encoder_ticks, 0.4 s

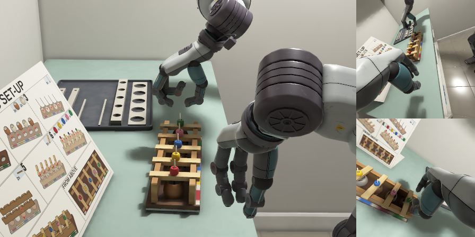R joints 86 47 -98 121 35 -85 100, 608 -143 115, 0 -1 -100, 95 -32 0, 12, tips 24 35 133, 26 81 136, 9 54 93. L joints 48 54 -32 92 95 -82 -61, 638 350 141, 0 0 -100, -15 99 0, 20, tips 21 -38 153, 30 -78 155, 6 -78 154. Torso joints 554. Base. Camera 923 974 559, -25 -89 -38, -96 26 2
3027,2583,937,3427,2448,1078,3186,12,24,35,133,26,81,136,9,54,93,2591,2663,1679,3090,3123,1113,1359,20,21,-38,153,30,-78,155,6,-78,154,554,0,0,2048

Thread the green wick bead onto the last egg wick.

3073,2666,961,3467,2503,1089,3127,28,24,23,135,25,93,137,9,54,93,2592,2663,1679,3090,3123,1113,1359,20,21,-38,153,30,-78,155,6,-78,154,554,0,0,2048
